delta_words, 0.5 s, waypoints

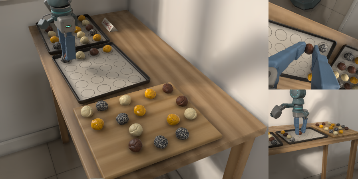R -234 498 889, 0 100 -1, -48 1 88, 25. Camera 555, 0 59 80, 100 0 0

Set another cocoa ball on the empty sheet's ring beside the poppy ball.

R near 2 tipaway 0 close 3
